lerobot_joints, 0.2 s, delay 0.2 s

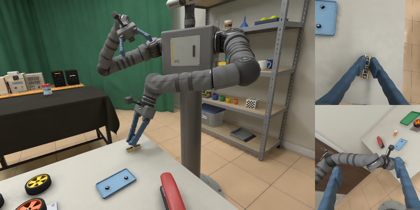R joints 56 49 -16 143 -124 99 23, 414 -109 1218, 50 70 -51, 57 -71 -41, 124. L joints 71 19 -91 96 -156 78 35, 589 -42 840, 45 -24 -86, -46 -89 0, 8. Camera 1032 371 1178, -81 -50 -30, -51 86 -6
{"right_j1.pos": 55.9, "right_j2.pos": 48.6, "right_j3.pos": -16.5, "right_j4.pos": 142.7, "right_j5.pos": -124.4, "right_j6.pos": 98.7, "right_j7.pos": 23.2, "right_grip.pos": 100, "left_j1.pos": 70.7, "left_j2.pos": 19.2, "left_j3.pos": -91.3, "left_j4.pos": 95.6, "left_j5.pos": -156.3, "left_j6.pos": 77.5, "left_j7.pos": 35.1, "left_grip.pos": 7}

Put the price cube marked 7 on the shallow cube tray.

{"right_j1.pos": 55.9, "right_j2.pos": 48.6, "right_j3.pos": -16.5, "right_j4.pos": 142.7, "right_j5.pos": -124.4, "right_j6.pos": 98.6, "right_j7.pos": 23.2, "right_grip.pos": 100, "left_j1.pos": 72.1, "left_j2.pos": 18.1, "left_j3.pos": -88.9, "left_j4.pos": 86.7, "left_j5.pos": -152.6, "left_j6.pos": 76.4, "left_j7.pos": 32.3, "left_grip.pos": 5}
